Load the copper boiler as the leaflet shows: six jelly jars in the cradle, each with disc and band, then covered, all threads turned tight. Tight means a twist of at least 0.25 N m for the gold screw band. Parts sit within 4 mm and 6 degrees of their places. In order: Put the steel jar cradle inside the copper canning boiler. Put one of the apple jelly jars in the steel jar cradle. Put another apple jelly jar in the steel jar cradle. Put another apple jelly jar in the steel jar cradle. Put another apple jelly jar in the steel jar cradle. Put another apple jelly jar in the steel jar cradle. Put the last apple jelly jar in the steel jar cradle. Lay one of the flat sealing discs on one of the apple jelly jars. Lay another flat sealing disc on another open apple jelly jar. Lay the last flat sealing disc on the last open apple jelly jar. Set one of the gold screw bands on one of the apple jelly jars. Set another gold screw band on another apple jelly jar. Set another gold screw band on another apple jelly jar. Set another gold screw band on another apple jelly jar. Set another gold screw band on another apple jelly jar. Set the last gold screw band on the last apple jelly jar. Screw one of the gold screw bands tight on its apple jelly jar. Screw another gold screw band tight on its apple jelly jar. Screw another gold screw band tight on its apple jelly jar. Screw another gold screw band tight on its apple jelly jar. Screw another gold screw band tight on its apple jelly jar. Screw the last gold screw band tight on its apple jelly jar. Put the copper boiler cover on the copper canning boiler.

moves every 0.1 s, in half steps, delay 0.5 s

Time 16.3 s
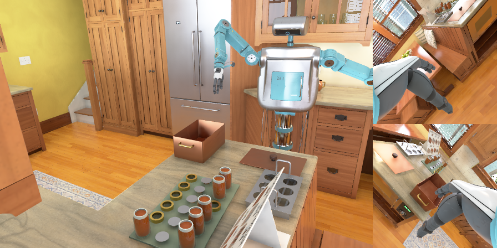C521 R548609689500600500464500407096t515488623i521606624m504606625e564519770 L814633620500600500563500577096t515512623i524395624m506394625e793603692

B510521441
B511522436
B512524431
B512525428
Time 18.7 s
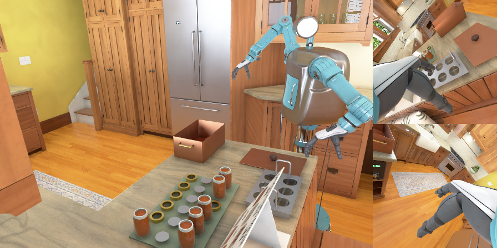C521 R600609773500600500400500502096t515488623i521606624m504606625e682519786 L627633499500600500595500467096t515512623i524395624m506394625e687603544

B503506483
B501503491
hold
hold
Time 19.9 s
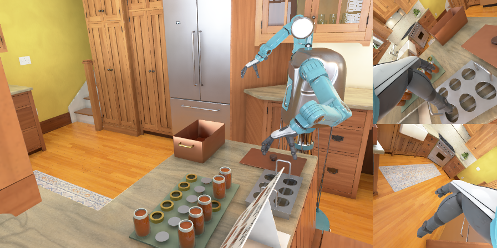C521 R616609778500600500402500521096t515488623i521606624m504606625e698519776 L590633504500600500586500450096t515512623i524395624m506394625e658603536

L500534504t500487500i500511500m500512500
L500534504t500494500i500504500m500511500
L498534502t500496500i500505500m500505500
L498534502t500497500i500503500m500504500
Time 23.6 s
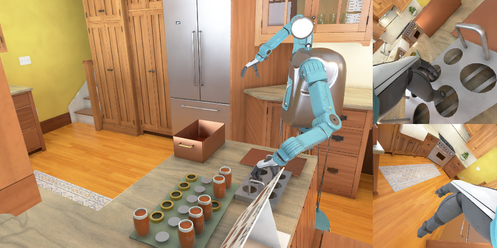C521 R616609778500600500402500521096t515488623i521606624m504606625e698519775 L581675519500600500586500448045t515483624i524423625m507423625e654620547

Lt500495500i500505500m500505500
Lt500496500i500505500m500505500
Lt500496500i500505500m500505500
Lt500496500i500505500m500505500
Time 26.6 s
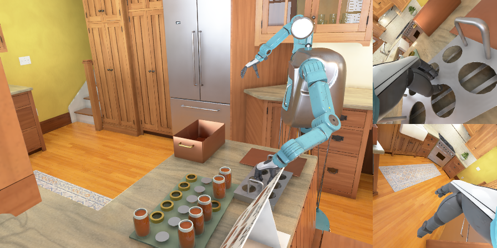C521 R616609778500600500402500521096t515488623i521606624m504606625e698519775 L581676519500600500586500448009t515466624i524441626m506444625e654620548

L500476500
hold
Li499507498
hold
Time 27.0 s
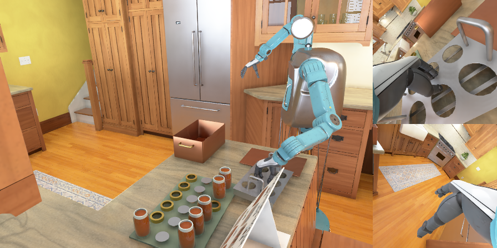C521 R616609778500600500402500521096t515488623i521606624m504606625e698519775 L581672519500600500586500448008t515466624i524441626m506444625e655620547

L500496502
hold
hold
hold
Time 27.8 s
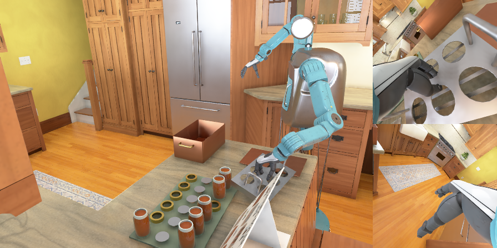C521 R616609778500600500402500521096t515488623i521606624m504606625e698519776 L581668519500600500586500448005t514465624i524444625m506446624e656618546

hold
L500472500
L498442502
L492416510e510476482
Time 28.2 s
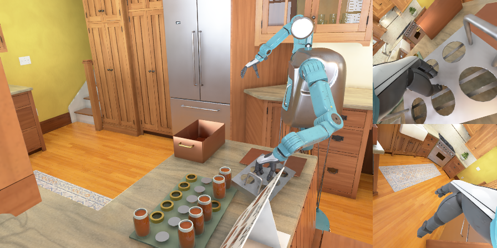C521 R616609778500600500402500521096t515488623i521606624m504606625e698519775 L581669519500600500586500448005t514465624i524444625m506446624e656618546

L484406526498498498500e506474482
L467416549498496496500e496480486
L453438571496496496500
L442462585496494494500
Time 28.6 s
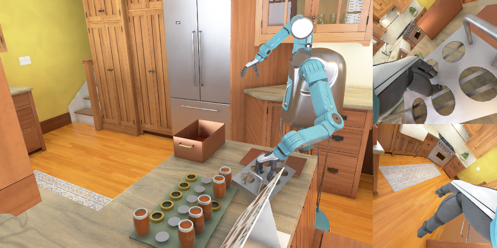C521 R616609778500600500402500521096t515488623i521606624m504606625e698519776 L581665519500600500586500448005t514465624i524444625m506446624e656618546

L438476593496494494500
L438484595496494494500
L438484595494494496500
L436484595494494496500t502490497
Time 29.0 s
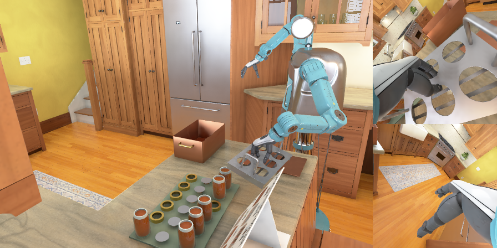C521 R616609778500600500402500521096t515488623i521606624m504606625e698519775 L576648526502600498587498450005t514465624i524444625m506446624e657614542

L436484595496494496500
L436484593496494496500
L436486593496494494500e415498532
L436486593496494494500e409510550
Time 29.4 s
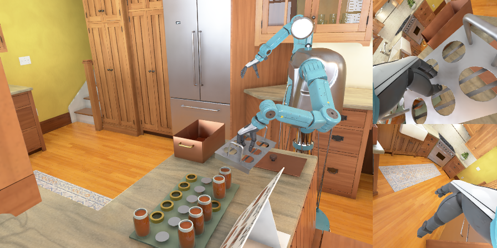C521 R616609778500600500402500521096t515488623i521606624m504606625e698519775 L564644546507600494588491454005t514465624i524444625m506446624e650612542

L434484597496494496500e407514562
L436484595494494496500
L436484595494496494500
L438482593496496494500
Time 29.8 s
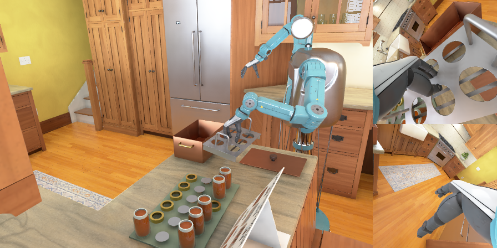C521 R616609778500600500402500521096t515488623i521606624m504606625e698519775 L551641565512599490590485458005t514464624i524444625m506446624e636607543

L442482587496496496500
L455486569496496498500
L469490549
L484494526498498500500
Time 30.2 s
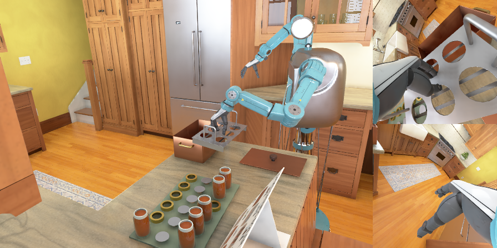C521 R616609778500600500402500521096t515488623i521606624m504606625e698519775 L538639585517598487591479463004t514464624i524444625m506446624e617609555

hold
hold
hold
hold
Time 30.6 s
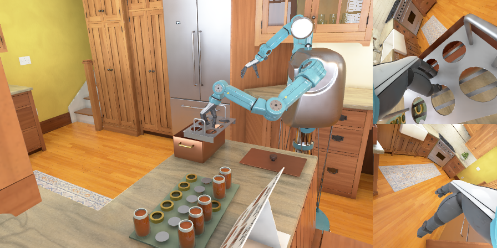C521 R616610779500600500402500521096t515488623i521606624m504606625e698519775 L527636601521597485591475466004t514464624i524444625m506446624e602607571

L490500518t503491497
L477502538
L463504559502500500500
L455506571502498500500
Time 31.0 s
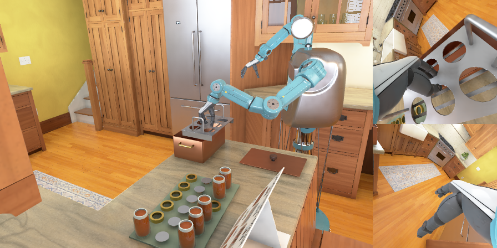C521 R616609778500600500402500521096t515488623i521606624m504606625e698519775 L526636603521596484591474467004t514464624i524444625m506446624e599606575

L459506571500498498500
L465506559
L475512540
L488516522
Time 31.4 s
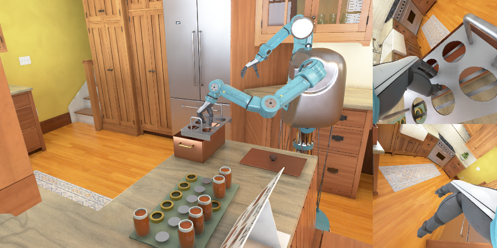C521 R616609778500600500402500521096t515488623i521606624m504606625e698519775 L523637608522596484591474467004t515464624i524444625m506446624e597606578

L496512508
hold
hold
hold
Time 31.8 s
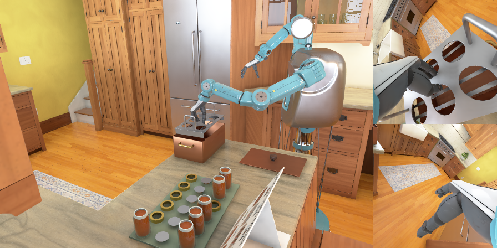C521 R616609779500600500402500521096t515488623i521606624m504606625e698519775 L515639622523596485591473468004t515464624i524443625m506446624e591601592

L500514500
L498532500500502500500
L500544500
L498542500
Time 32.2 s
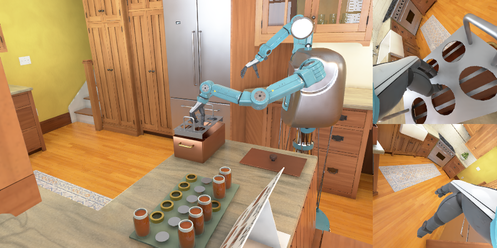C521 R616609778500600500402500521096t515488623i521606624m504606625e698519775 L514641623523596485591473468004t515464624i524443625m506446624e590601595

L500546500
L500552500
L502564500
L500574502m501500500
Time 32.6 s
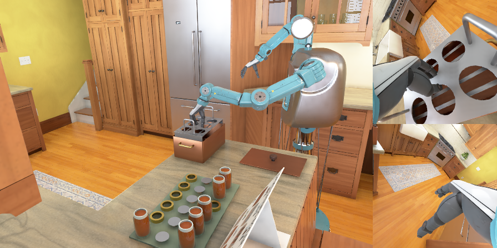C521 R616609778500600500402500521096t515488623i521606624m504606625e698519775 L514646623523596485591473467004t515464624i524443625m506446624e590602596

L500572500
L500558500
L500542500i498507497m499501500
L500530500
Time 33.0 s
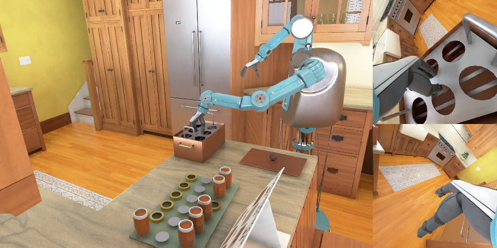C521 R616609778500600500402500521096t515488623i521606624m504606625e698519775 L514657623523596485591473467004t515464624i524443625m506446624e591605597

L498514502
Li499505499
hold
hold
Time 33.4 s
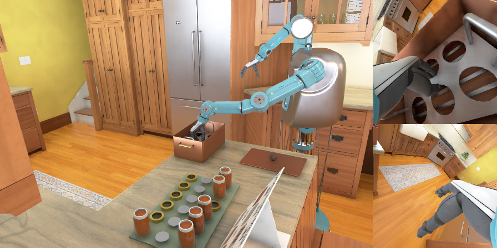C521 R616609778500600500402500521096t515488623i521606624m504606625e698519775 L514671623523596485591473467005t515464624i524443625m507445624e592607602

hold
L502498498498502500500
L502500498498502498500i498507497
L502504500498500498500
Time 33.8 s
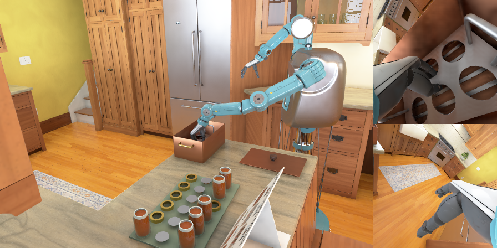C521 R616609778500600500402500521096t515488623i521606624m504606625e698519775 L514675623523596485591473467004t515464624i524443625m506445625e592607604

L500506502t502494498i499505498
Lt501498499i500501500
Lt500501500i501499501m500499500
Lt500501500i500498501m500498500
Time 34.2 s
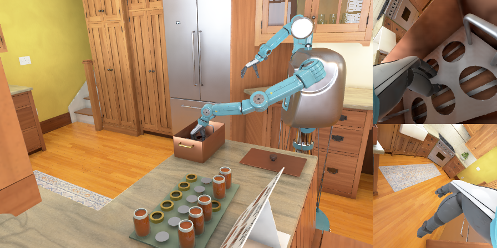C521 R616609778500600500402500521096t515488623i521606624m504606625e698519775 L514675623523596484590473467005t515464624i524443625m506445625e592607604

Lt500501500i500498500m500497500
Lt500502500i500497500m500497500
Lt500506500i500493500m500492500
Lt501509500i500491500m500490500
Lt501507501m500491501
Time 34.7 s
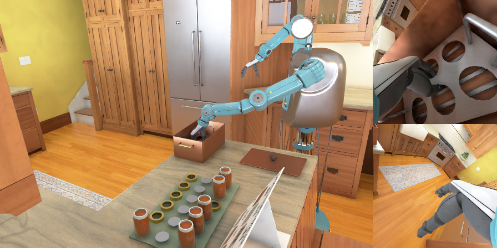C521 R616609778500600500402500521096t515488623i521606624m504606625e698519775 L514676623523596483590472467006t515465624i524443625m506445625e591606606

hold
Lt500501500
hold
hold
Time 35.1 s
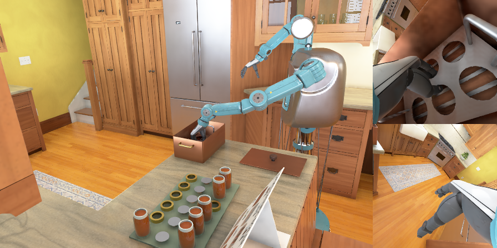C521 R616609778500600500402500521096t515488623i521606624m504606625e698519775 L514676623523596483590472467013t514468624i524439626m506441625e591606605

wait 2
L502498502t500505500i500495500m500494500
L502494504t500508500i500492500m500492500
L500492504
L498490504
L494488506
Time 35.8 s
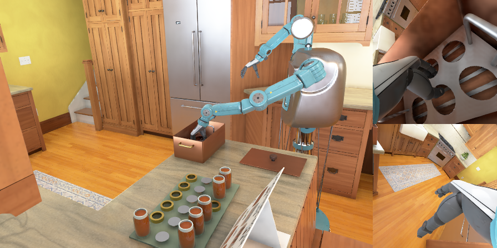C521 R616609778500600500402500521096t515488623i521606624m504606625e698519775 L514676623523596483590472467028t515475624i524432625m506432625e592606605

L492488508
L492484508
L490480506
L490472506
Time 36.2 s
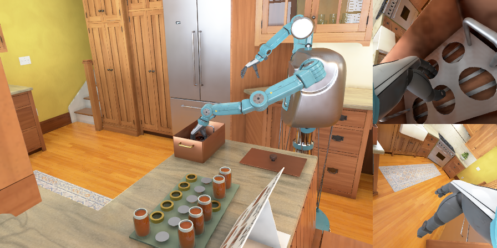C521 R616609778500600500402500521096t515488623i521606624m504606625e698519775 L514675624523596483590472467042t515482624i524424625m506424626e592606605

L492460506
L496444504
L498430500502500502500
L500412498506500506500
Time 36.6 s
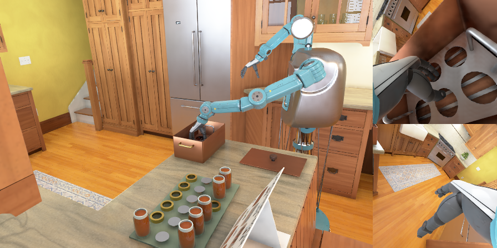C521 R616609779500600500402500521096t515488623i521606624m504606625e698519775 L512671625523596483590472467043t515482624i524424625m506424626e591604607

L504402496510500512500
L506400496514498520500
L508410496517498526500e521520436
L506426496518500524500
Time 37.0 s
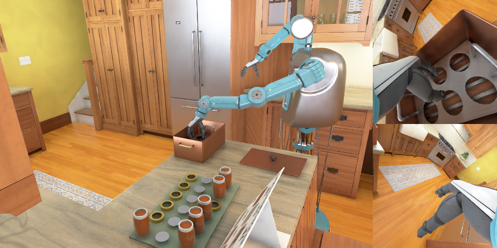C521 R616609779500600500402500521096t515488623i521606624m504606625e698519775 L511662626523596483590473467044t515482624i524424625m506424626e590602606

L504446496516500518500
L502470498510500510500
hold
hold
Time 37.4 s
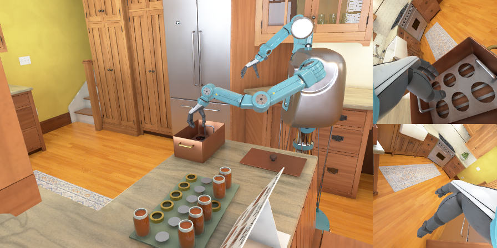C521 R616609778500600500402500521096t515488623i521606624m504606625e698519775 L511642626512599491593486466044t515482624i524424625m506424626e592605595

hold
hold
hold
hold
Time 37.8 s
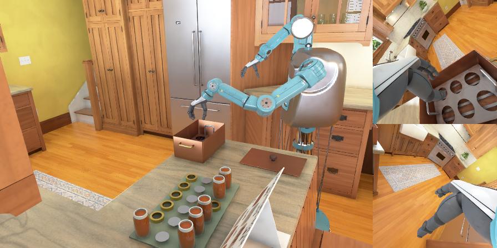C521 R616610778500600500402500521096t515488623i521606624m504606625e698519776 L512632625500600500594500465044t515482624i524424625m506424626e595608587

Ri501500500m501500500
Ri502500500m502500500
Ri502500500
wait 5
B502497504
B505491511
B509485520
B514479528
B518473535
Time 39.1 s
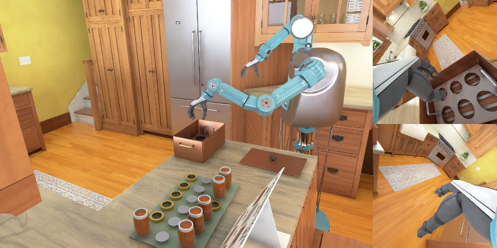C521 R616609778500600500402500521096t515488623i523606624m506606625e698519776 L512632625500600500594500465044t515482624i524424625m506424626e595607587

B521468542
B525464548
B528459554
B531455560
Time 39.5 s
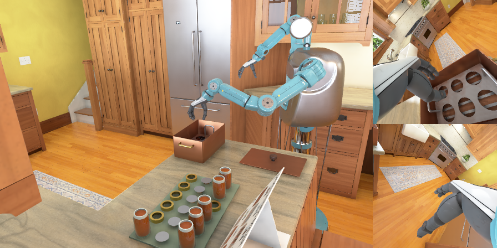C521 R610609780500600500401500517096t515488623i523606624m506606625e693519780 L512632623500600500595500469044t515482624i524424625m506424626e596607588

B534452566
B536449570
B538446573
B540444575
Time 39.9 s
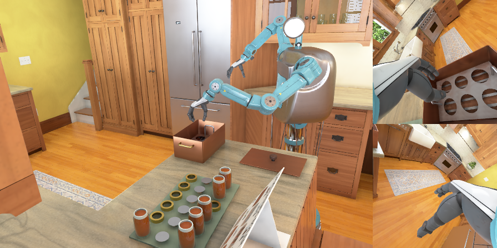C521 R588609786500600500400500504096t515488623i523606624m506606625e672519796 L512632617500600500598500482044t515482624i524424625m506424626e600607593

B541443577
B541443578
B541443579
B541443578
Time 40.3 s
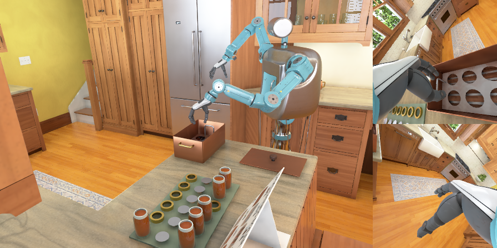C521 R553609789500600500401500483096t515488623i523606624m506606625e635519815 L513632608500600500600500503044t515482624i524424625m506424626e604608602

B540443577
B539445574
B537448571
B535451567
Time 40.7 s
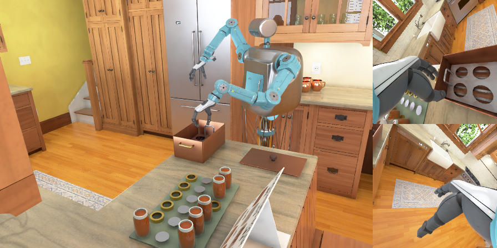C521 R513610783500600500408500461096t515488623i523606624m506606625e588519827 L517632598500600500596500526044t515482624i524424625m506424626e607608613

B533453563
B530457557
B526462551
B522466545
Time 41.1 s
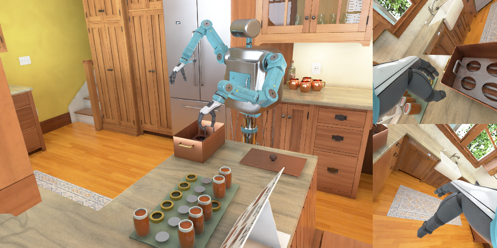C521 R476610769500600500420500440096t515488623i523606624m506606625e538519829 L523632589500600500588500548044t515482624i524424625m506424626e607608625

B519471539
B515477531
B511483523
B507488515
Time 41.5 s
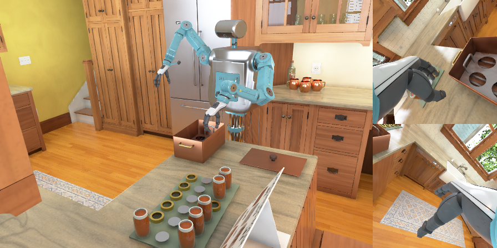C521 R450610751500600500432500426096t515488623i523606624m506606625e498519821 L529632583500600500577500563044t515482624i524424625m506424626e605608634

B503494507
B501497503
B501496505
B501491511
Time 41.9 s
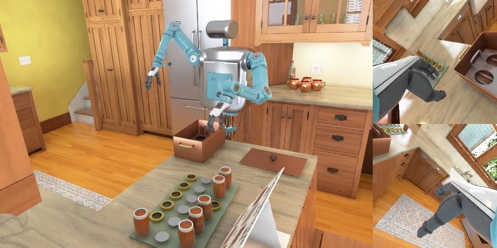C521 R435610737500600500441500419096t515488623i523606624m506606625e471519811 L534632580500600500569500572044t515482624i524424625m506424626e603607641

B502486517
B503481521
B503477526
B504474531
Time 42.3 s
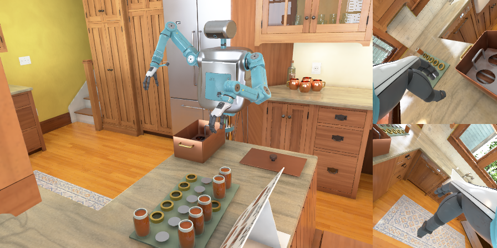C521 R434609735500600500443500418096t515488623i523606624m506606625e468519810 L535632580500600500568500573044t515482624i524424625m506424626e603607642

B505470536
B505466541
L498500500 B506462545
B507458549
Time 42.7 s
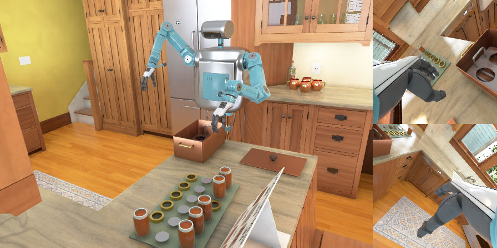C521 R429609731500600500447500415096t515488623i523606624m506606625e461519808 L538632581500600500564500577044t515482624i524424625m506424626e603607646

B508454553
B508451557
B509449561
B510446565
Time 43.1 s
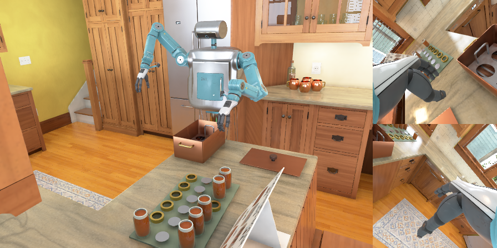C521 R419609721500600500457500410096t515488623i523606624m506606625e443519802 L545632585500600500555500584044t515482624i524424625m506424626e602607656

B511443568
B511440571
B512438574
B512436576
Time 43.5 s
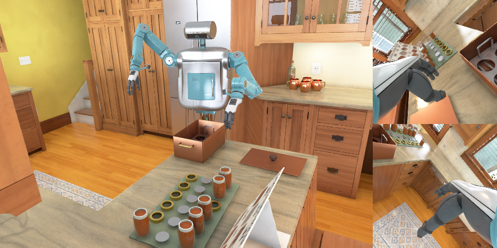C521 R407609706500600500473500404096t515488623i523606624m506606625e418519789 L553632592500600500540500592044t515482624i524424625m506424626e598607671

B513434578
B513432580
B514431582
B514430583
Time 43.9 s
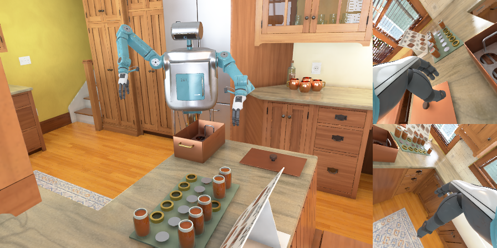C521 R396609683500600500494500400096t515488623i523606624m506606625e389519768 L563632603500600500520500598044t515482624i524424625m506424626e590608689

B514429584
B514429585
B515429586
B515428586
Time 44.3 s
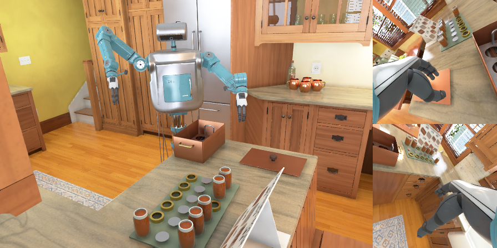C521 R389609655500600500518500402096t515488623i523606624m506606625e363519736 L570632617500600500496500600044t515482624i524424625m506424626e576608707

B514428585
B514429584
B514430584
B514431583
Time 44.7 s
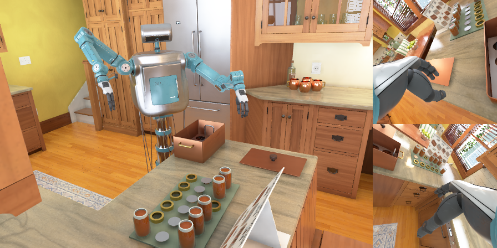C521 R389609624500600500543500410096t515488623i523606624m506606625e343519696 L574632634500600500470500595044t515482624i524424625m506424626e557608722

B513432581
B513433579
B513434578
B512437575
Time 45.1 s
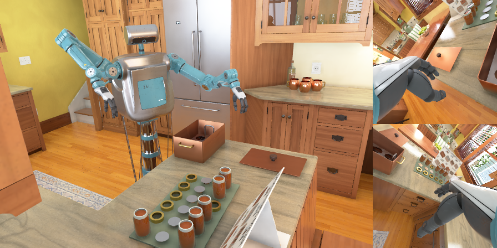C521 R397609594500600500565500424096t515488623i523606624m506606625e335519651 L573632652500600500447500585044t515482624i524424625m506424626e534608732

B511439572
B511441570
B510444567
B509447563
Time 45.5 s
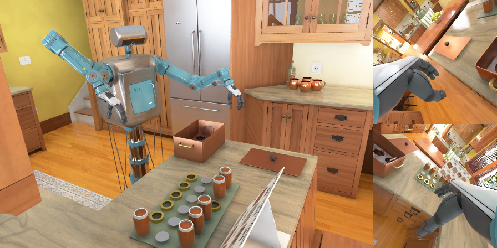C521 R413609568500600500581500442096t515488623i523606624m506606625e338519608 L569632668500600500427500569044t515482624i524424625m506424626e510608736

B509450559
B509453556
B507457552
B506460547
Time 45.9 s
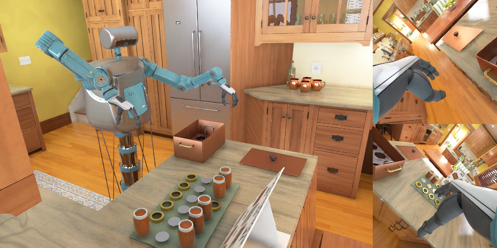C521 R431609549500600500592500461096t515488623i523606624m506606625e349519571 L562632680500600500414500551044t515482624i524424625m506424626e489608734

B506463543
B505467539
B504472534
B504476529
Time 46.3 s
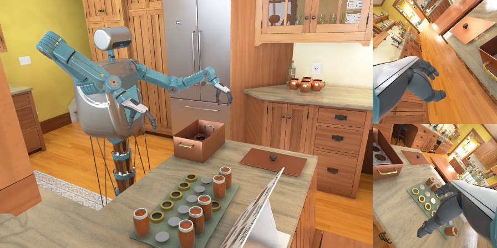C521 R449610537500600500598500478096t515488623i523606624m506606625e365519543 L554632689500600500406500535044t515482624i524424625m506424626e472608729

B503480524
B502484519
B501488513
B501492508
